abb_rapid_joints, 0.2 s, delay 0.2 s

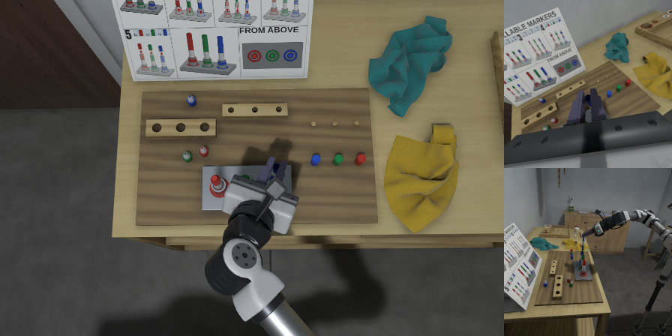R joints 89 105 -77 126 -122 68 71, 750 -214 237, 76 -32 -57, -38 -92 1, 11. Torso joints 543. Base. Camera 573 -183 1001, 23 1 -97, -3 -100 -2
MoveAbsJ [88.8,104.8,-76.9,126.2,-122.0,68.3,71.4], vmax, fine, tool0;
g_MoveTo 10.7;
Set_torso [543.0];
Set_base [0.0,0.0,0.0];

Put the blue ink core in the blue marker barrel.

MoveAbsJ [88.7,103.1,-79.3,127.3,-125.2,68.0,72.7], vmax, fine, tool0;
g_MoveTo 0.0;
Set_base [0.3,0.0,0.0];
